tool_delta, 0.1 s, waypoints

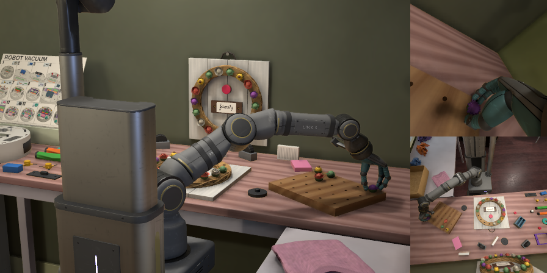R 489 560 1585, 0 100 0, 97 0 24, 29, tips 13 17 105, 21 58 106, 6 60 105. Base. Camera 1381, 0 25 97, 100 0 0

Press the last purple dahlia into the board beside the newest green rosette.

R505494455500501499483t501508499i499493499m500497500 B500500500
